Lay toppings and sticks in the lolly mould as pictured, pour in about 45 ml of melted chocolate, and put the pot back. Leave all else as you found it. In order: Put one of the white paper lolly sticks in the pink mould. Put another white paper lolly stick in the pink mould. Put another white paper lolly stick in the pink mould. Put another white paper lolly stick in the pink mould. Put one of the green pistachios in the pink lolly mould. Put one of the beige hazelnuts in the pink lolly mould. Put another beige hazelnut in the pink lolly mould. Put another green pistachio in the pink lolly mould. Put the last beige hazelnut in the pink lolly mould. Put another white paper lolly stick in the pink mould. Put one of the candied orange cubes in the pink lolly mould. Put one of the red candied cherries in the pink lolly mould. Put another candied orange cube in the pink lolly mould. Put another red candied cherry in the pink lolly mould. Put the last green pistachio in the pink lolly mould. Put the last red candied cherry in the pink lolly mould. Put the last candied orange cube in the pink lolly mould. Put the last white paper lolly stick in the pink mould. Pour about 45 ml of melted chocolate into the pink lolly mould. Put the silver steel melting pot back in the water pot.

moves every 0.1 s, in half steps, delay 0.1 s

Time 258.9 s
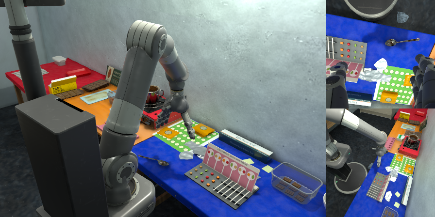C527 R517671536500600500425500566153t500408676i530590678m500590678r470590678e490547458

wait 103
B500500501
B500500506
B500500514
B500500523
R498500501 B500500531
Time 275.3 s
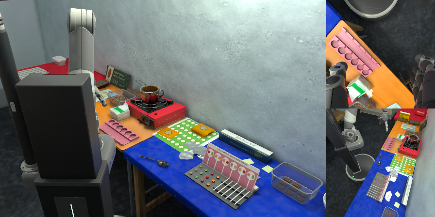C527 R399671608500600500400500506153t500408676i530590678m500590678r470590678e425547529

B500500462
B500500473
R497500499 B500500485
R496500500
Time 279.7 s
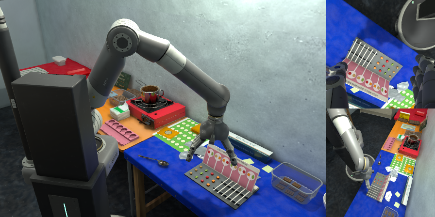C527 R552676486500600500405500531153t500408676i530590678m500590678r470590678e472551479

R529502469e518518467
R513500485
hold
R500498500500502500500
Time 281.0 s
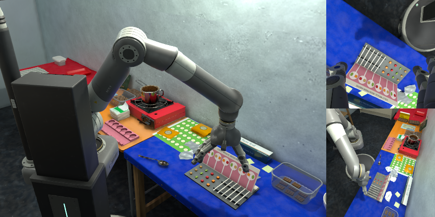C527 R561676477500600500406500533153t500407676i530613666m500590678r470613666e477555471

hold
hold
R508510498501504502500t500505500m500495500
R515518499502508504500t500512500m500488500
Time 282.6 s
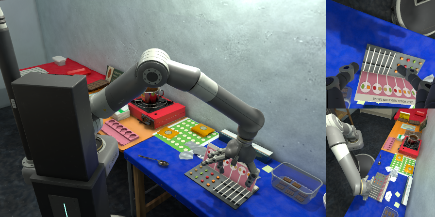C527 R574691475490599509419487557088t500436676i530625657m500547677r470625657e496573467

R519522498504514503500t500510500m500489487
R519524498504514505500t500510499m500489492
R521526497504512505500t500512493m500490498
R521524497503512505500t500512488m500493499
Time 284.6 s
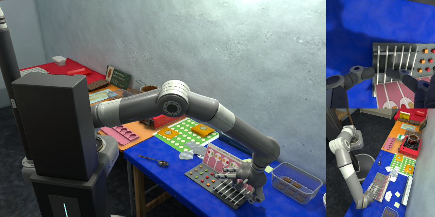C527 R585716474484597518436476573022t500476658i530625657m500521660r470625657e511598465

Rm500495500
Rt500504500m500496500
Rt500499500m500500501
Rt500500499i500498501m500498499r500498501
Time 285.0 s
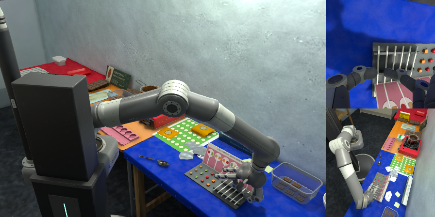C527 R585716474484597518436476573011t500482658i530625657m500516660r470625657e511598465

Rt500502500i500500499m500498500r500500499
Rt500501500i500499500m500497499r500499500
Ri500501499r500501499
Rt500501500i500505496m500499500r500505496
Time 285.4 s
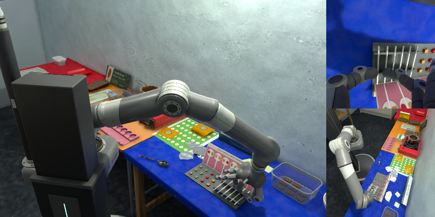C527 R585716474484597518436476573008t500482658i530619662m500514659r470619662e511598465

R500502500t500501499i500504497m500499499r500504497
R501514502t500501500i500505496m500501501r500505496
R501528502t500501500i500504496r500504496
R501530502
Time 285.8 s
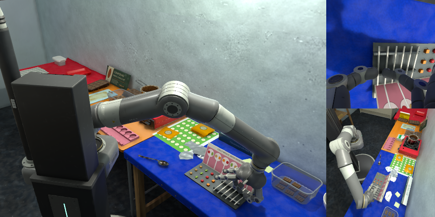C527 R585718475484597518436476573007t500483657i530623659m500513659r470623659e511599465

R500524500
R498512501i500504496r500504496
Ri500503497r500503497
R500500500
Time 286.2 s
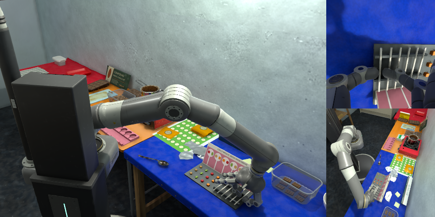C527 R585722475484597518436476573007t500483658i530621660m500514660r470621660e512602465

hold
Rt500505500i500504496m500495500r500504496
hold
Rm500495500
Rt500504500m500496500
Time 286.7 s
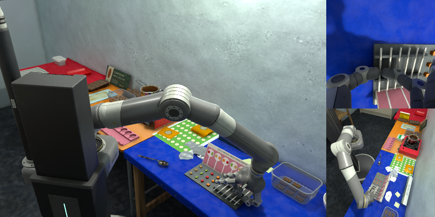C527 R585722475484597518436476573000t500487658i530620661m500510660r470620661e512602465

Rt500501500m500499499
Ri500503497m500497498r500503497
R500496500t500500499i500501499r500501499
R500488500t500501499i500500499r500500499
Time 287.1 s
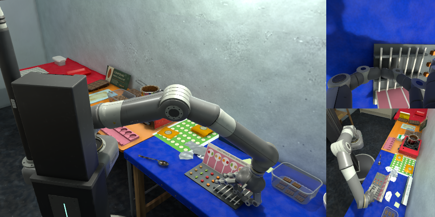C527 R585722475484597518436476573000t500488658i530619662m500509660r470619662e512602465

R500478500i500501500m500497499r500500499
R500472500i500501499r500501499
R500470500
R498474501i500499501
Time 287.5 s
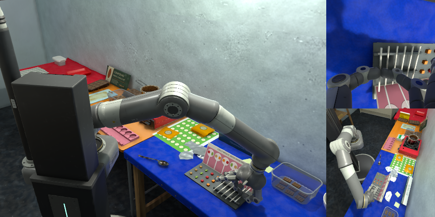C527 R585717475484597518436476573000t500488658i530618663m500508660r470614666e511599465

R498484501i500497502
R500492500i500497502r500504497
Ri500499500
Ri500498501
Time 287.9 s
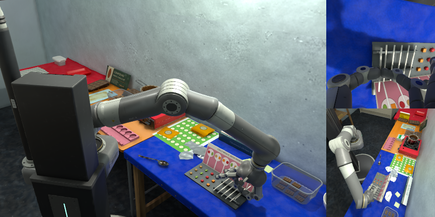C527 R585714475484597518436476573000t500488658i530615665m500508660r470615665e510597465

hold
R492496506
R478490519
R460480537
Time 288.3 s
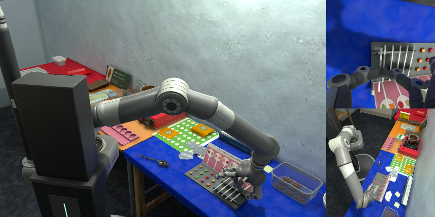C527 R584714476484597518436476573000t500488658i530613666m500508660r470618663e510596465

R441472554
R429470564
R422472570
R419480571500500500500
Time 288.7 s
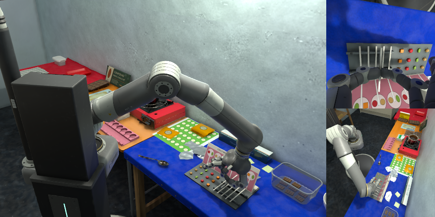C527 R570708488485597518436477573000t500488658i530613666m500508660r470618663e503583468

R419486573497498499500
R418492574
R418496574
R418498574
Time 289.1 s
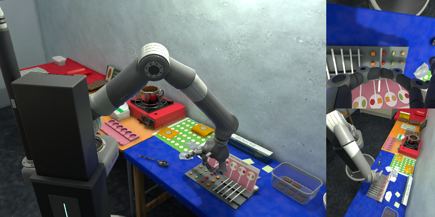C527 R552706504486598516435478573000t500488658i530613666m500508660r470618663e494569475

R419500573500500500500
R419500573
R418498574500500500500
R419498573
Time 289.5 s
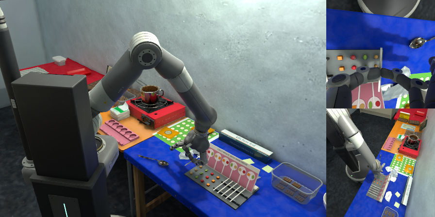C527 R536706519486598516435479573000t500488658i530613666m500508660r470618663e487562483

R418500574500500500500
R418500574498500501500
R419500573
R419500573500500500500
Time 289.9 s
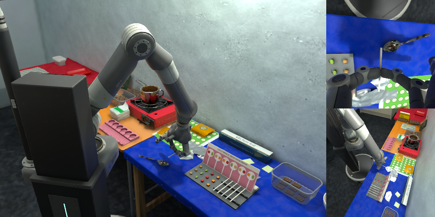C527 R516705537487598515435480574000t500488658i530613666m500508660r470618663e481557492

R417500572
R418498574499498498500
R418498574
R418500574500500500500
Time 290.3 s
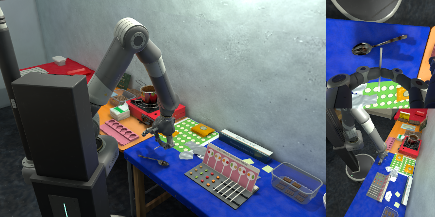C527 R497705554488598514435482574000t500488658i530613666m500508660r470618663e474553502

R419500573
R419500573500500500500
R419500573
R418500574
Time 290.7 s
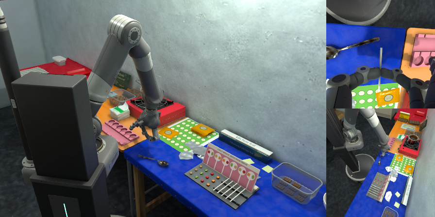C527 R479706570489598513435482574000t500488658i530613666m500508660r470618663e467552514

R418498574500500500500
R418498574
R419500571500498500500
R419500573500498500500
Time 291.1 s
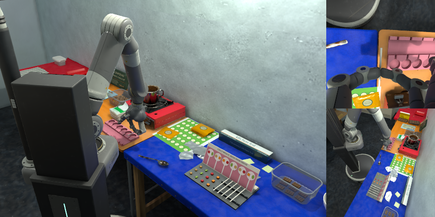C527 R461705587489599513435483574000t500488658i530613666m500508660r470618663e459553526

R419500573
R418500574499500498500
R418500574
R418502574
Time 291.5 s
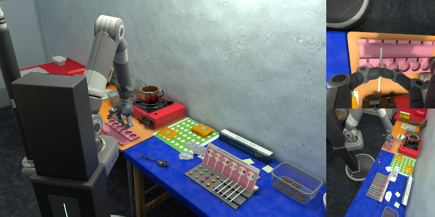C527 R442706603490599511435485574000t500488658i530613666m500508660r470618663e449556537

R419506573500500500500
R419512573
R420522571
R423528567
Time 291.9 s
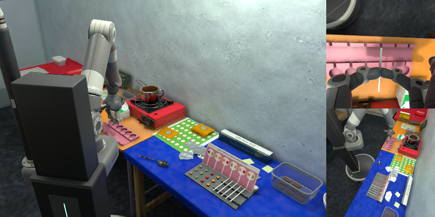C527 R424708620490599511435486574000t500488658i530613666m500508660r470618663e439561549

R427532565501500497500
R440532555
R457524540
R479514521
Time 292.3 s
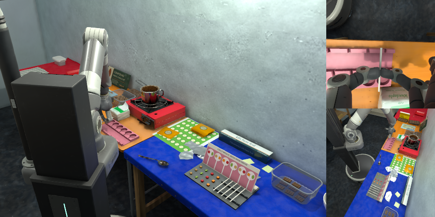C527 R409715633491599510435487575000t500488658i530613666m500508660r470618663e428571560

R493504508
hold
hold
hold
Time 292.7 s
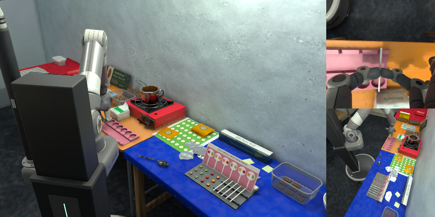C527 R408716635491599511435486574000t500488658i530613666m500508660r470618663e427574563

hold
R500512500
R498526501500498500500
R498528501
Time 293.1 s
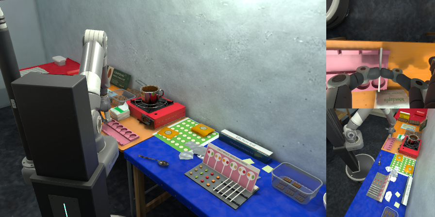C527 R408718634491599511435486574000t500488658i530613666m500508660r470618663e427574563

R498524501
R500522500
R500518500
R500510500
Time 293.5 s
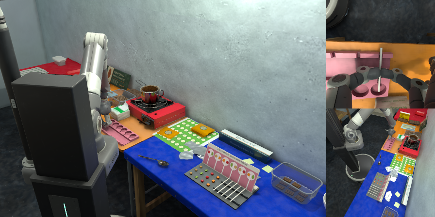C527 R407723635491599511434486574000t500488658i530613666m500508660r470618663e427578566

Rm500498499
Rt500501500m500499500
Rt500499500m500501500
Rt500497500i500501500m500503500
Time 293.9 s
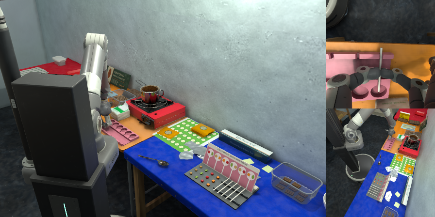C527 R407724635491599511434486574000t500488658i530613666m500508660r470618663e426579567

Rt500493501i500506496m500509500r500503497
Rt500494500i500508494r500505496
Ri500507494
Ri500506495m500502500
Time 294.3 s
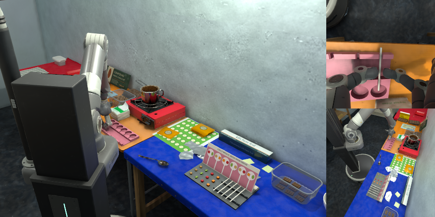C527 R407724635491599511434486574010t500482658i530620661m500516660r470619662e426579567

Rr500505496
Ri500502498r500504496
Rr500503497
Ri500501499
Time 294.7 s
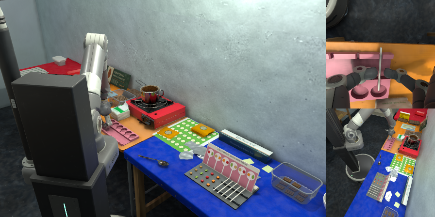C527 R407724635491599511434486574013t500481658i530623658m500517660r470623658e426579567

Ri500504496
R502498499i500504496
R503482496
R507466492i500502498
R527456476t500502500i500501499m500497499r500497503
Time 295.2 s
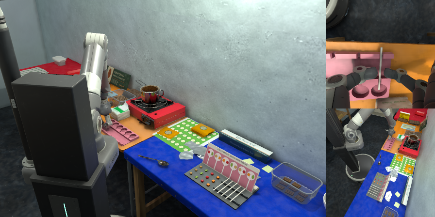C527 R408722635491599511434486574013t500481658i530622660m500517660r470625657e427577566

R547452460i500503497m500497500r500501500
R561450447499500503500t500501499i500502498m500497499r500498502
R569454439t500501500i500504496m500499500r500501499
R573464435t500501499i500503497m500498499r500499501
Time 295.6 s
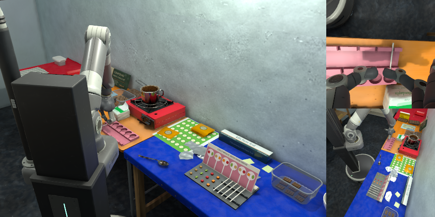C527 R417712626491599511434485574009t500483658i530620661m500514660r470624658e433567556

R576474431500500500500t500501500i500505496m500500501r500501498
R578486430i500503497
R580492429501500502500r500503498
R580498429i500505496r500503497
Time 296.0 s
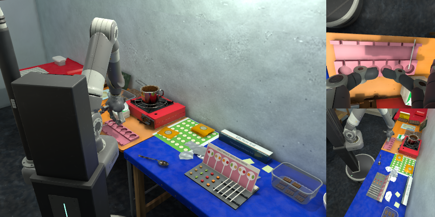C527 R434706611490599512434484574007t500483657i530621661m500514660r470621660e443558544

R581500429i500503497r500504496
R580500429r500502498
R578500430i500505496r500501499
R579500428499500503500i500505496
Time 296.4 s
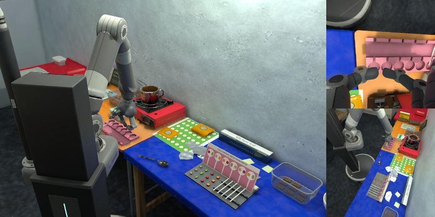C527 R451705596489599513434483573008t500484657i530619662m500514661r470624657e453554533

R579500428501500502500
R580500429i500503497
R578500430
R580502429
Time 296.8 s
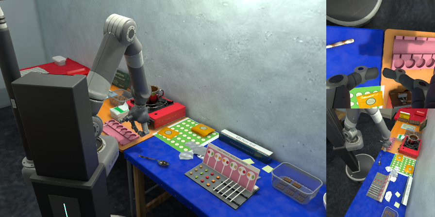C527 R469705580488598514434482573008t500484657i530624658m500514661r470625657e463553521

R580502429501500502500
R578500430
R580500429
R580500429e523504460
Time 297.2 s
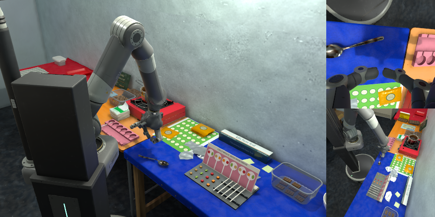C527 R487705564487598515434481573008t500484657i530624657m500514661r470625657e471553509

R578500430500502500500e523506460
R578500430e524508458
R579500428501500502500e527512459
R580500429e527514459
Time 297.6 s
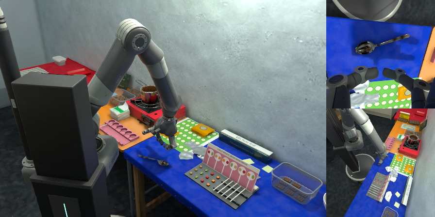C527 R502705550487598515435480573008t500484657i530624657m500514661r470625657e477554499

R580500429
R578500430
R578500430500500500500
R580502429
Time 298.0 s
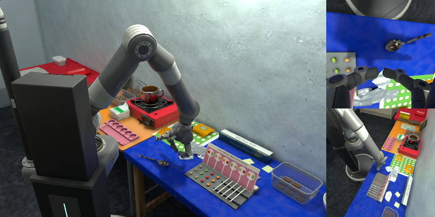C527 R522705532486598516434479573008t500484657i530624657m500514661r470625657e483558489

R580500429
R578500430500502500500
R579500428
R579502428501500502500
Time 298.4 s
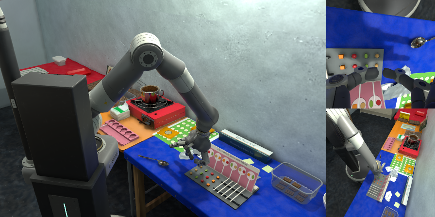C527 R539705517485598516435478573008t500484657i530624657m500514661r470625657e489563481

R580502429
R580508429
R578512430
R577520433502500499500
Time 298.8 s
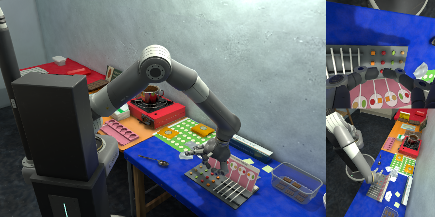C527 R555706503484597517435477572008t500484657i530624657m500514661r470625657e497572474

R575526434
R571534436
R564534443
R548528457
